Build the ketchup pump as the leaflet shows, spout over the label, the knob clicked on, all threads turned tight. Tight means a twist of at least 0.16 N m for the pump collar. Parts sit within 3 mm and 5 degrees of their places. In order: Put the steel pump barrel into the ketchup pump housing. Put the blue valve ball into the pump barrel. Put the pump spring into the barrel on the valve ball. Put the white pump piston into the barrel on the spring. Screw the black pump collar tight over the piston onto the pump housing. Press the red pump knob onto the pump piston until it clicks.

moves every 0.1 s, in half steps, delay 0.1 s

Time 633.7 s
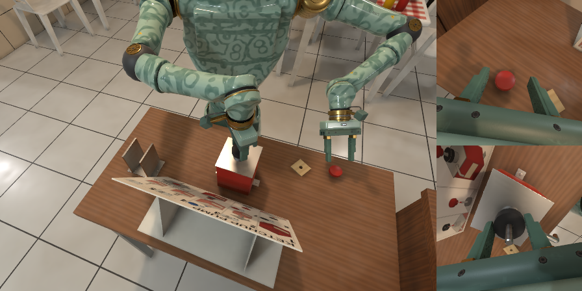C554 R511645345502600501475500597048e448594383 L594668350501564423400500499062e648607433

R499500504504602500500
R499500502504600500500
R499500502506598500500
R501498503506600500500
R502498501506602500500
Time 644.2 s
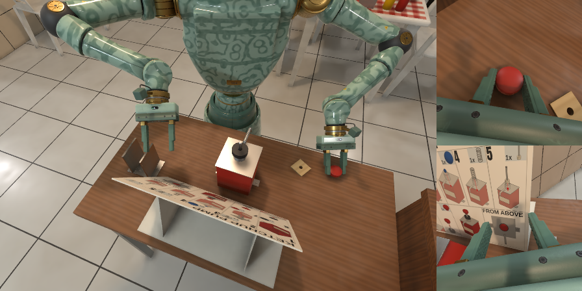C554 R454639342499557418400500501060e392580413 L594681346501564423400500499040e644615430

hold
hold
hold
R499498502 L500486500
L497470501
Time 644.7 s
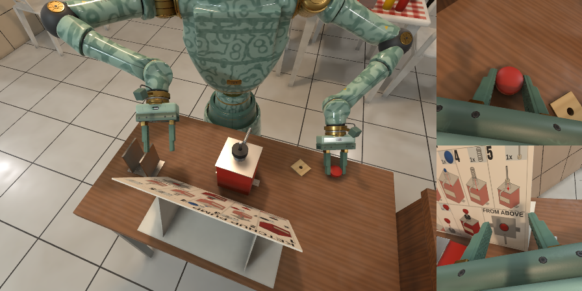C554 R454639342499557418400500501060e392581413 L594681346501564423400500499040e644615430

L489448502500502500500
L474434505500504500500
L448430506500510500500
L422436509500516500500
L408442510500518500500
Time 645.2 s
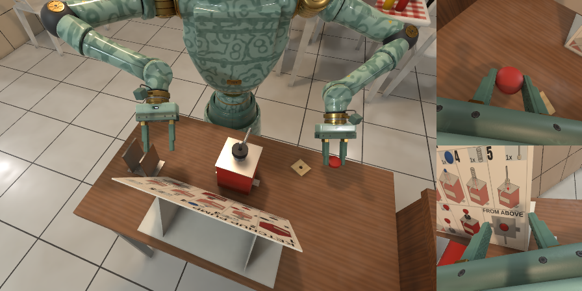C554 R454639342499557418400500501060e392580413 L586665347497564423400500504040e645610429

L406446511500518500500
L404446510500520500500
L406446511500520500500
L403444512500520500500
L403446512499518502500
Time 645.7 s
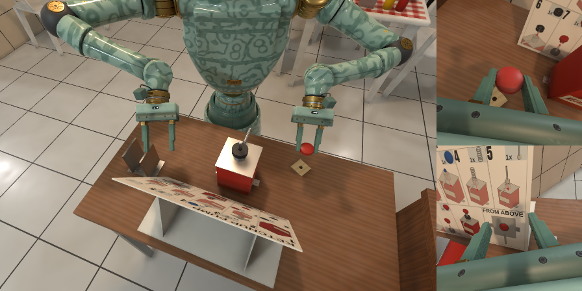C554 R454639342499557418400500501060e392580413 L560651349484564425402500522040e638615418

L403446512501518503500e447504431
L405444513502518501500
L406446511500520500500
L405446513500520500500
L411448513500518500500
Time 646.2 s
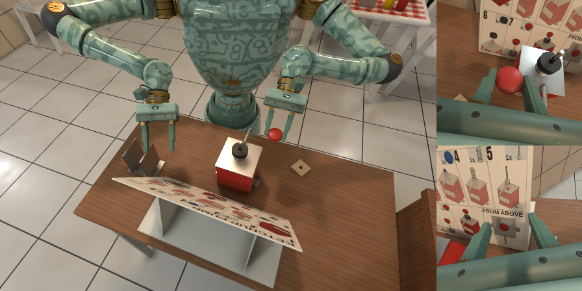C554 R454639342499557418400500501060e392581413 L534636353470565430408500538040e623616399

L418452512499516502500
L436464510499512502500
L461476507500508500500
L481488504
hold
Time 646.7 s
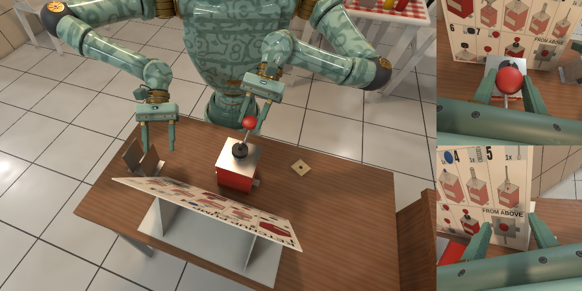C554 R454639342499557418400500501060e392581413 L517626355463565433413500548040e608611388

hold
hold
hold
L495500492
L489502479
L480506462
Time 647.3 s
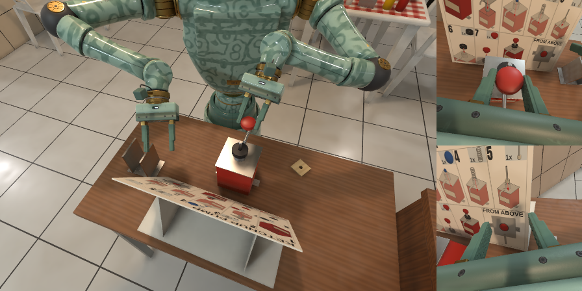C554 R454639342499557418400500501060e392581413 L516626353463565433413500549040e606611387

L475508454
L477512464
L487514478
L495516490499500502500
L499516497
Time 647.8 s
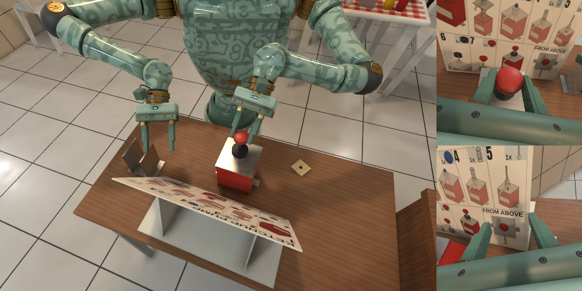C554 R454639342499557418400500501060e392581413 L511630344463565433413500549040e602613385

L500512500
L499508502
hold
hold
hold
L500508500
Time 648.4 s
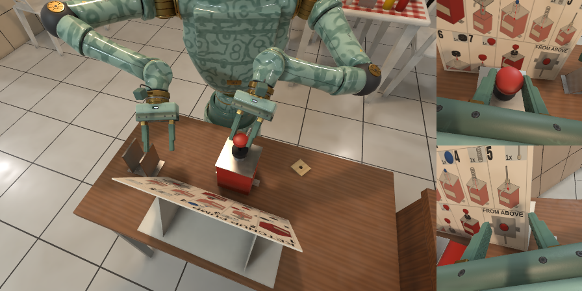C554 R454639342499557418400500501060e392581413 L511632344462564433413499549040e602615386

L501516498
L501522498
L499528497
L499530497
L499534497
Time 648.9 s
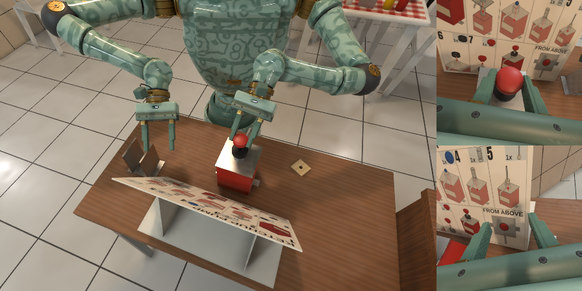C554 R454638342499557418400500501060e392581413 L511632344462562432413499549040e602616387

hold
hold
hold
hold
L501522498
L500514500
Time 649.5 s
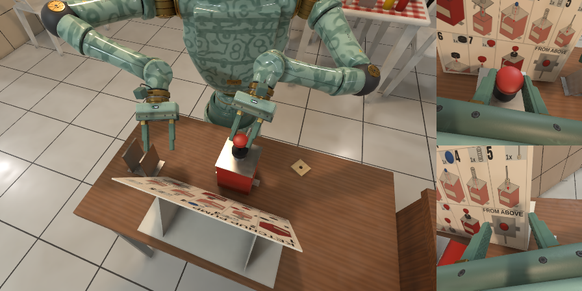C554 R454638342499557418400500501060e392581413 L511633344461561431413500549040e602617387

L500506500
L502498501
L502496501
hold
hold
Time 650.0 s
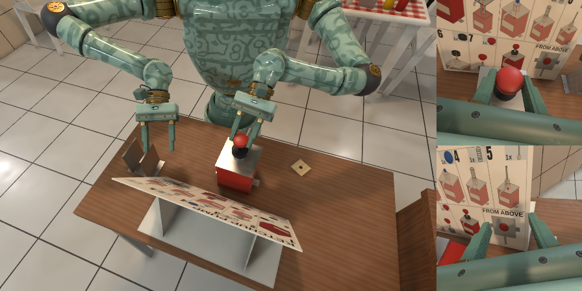C554 R454639342499557418400500501060e392581413 L511633344462564433413499549040e602615386

L499498502
hold
hold
L500500500500500500520
hold
L501498503
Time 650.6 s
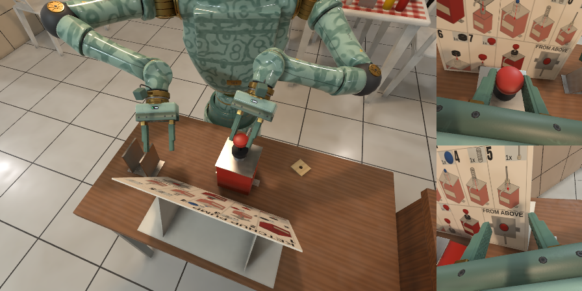C554 R454639342499557418400500501060e392581413 L511632344463564433413499549048e602615386

hold
hold
L500500500
hold
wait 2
L503492508
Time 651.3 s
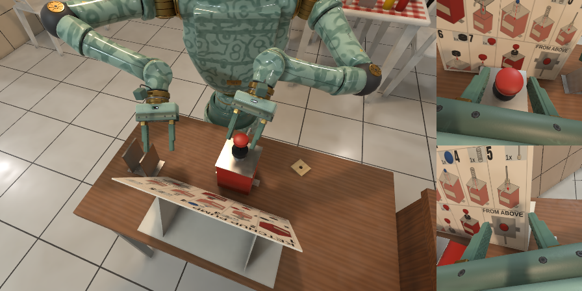C554 R454639342499557418400500501060e392581413 L511632344463564433413499549060e602615386

L508480514e506496500
L520462520e515484501
L534452524
L556452511
L578462493
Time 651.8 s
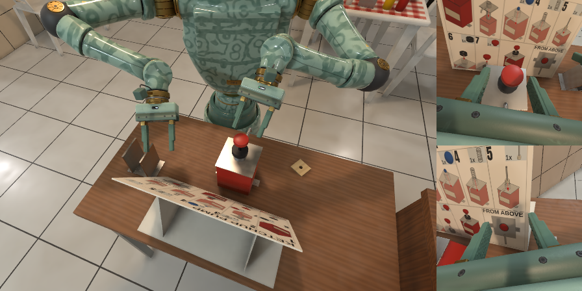C554 R454639342499557418400500501060e392581413 L517624348462564433413499549060e605611387

L587470480
L582478476
L562486479
L542490486
L519494494
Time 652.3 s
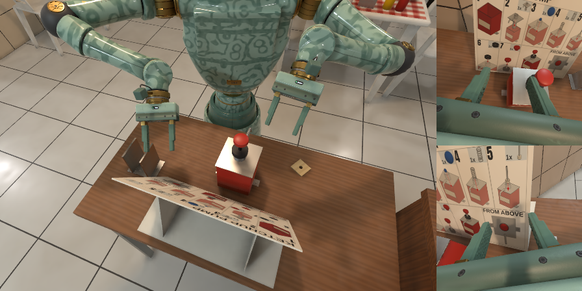C554 R454639342499557418400500501060e392581413 L537618343463564433413499549060e623606396

L504498500
L500500500500500500500
hold
hold
hold
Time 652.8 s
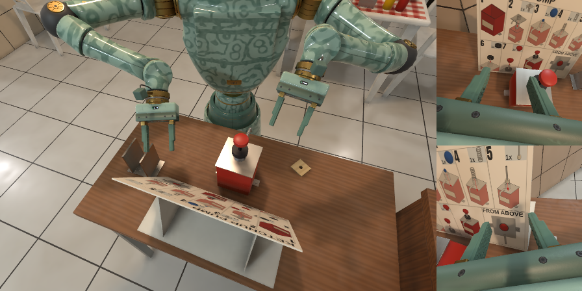C554 R454639342499557418400500501060e392581413 L538617342462565433413499549060e625605397

hold
hold
hold
hold
hold
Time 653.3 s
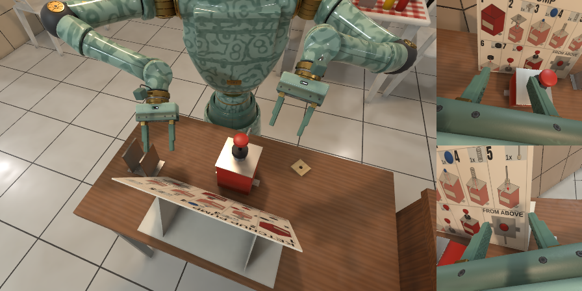C554 R454639342499557418400500501060e392581413 L538617342463565433413499549060e625605397

done
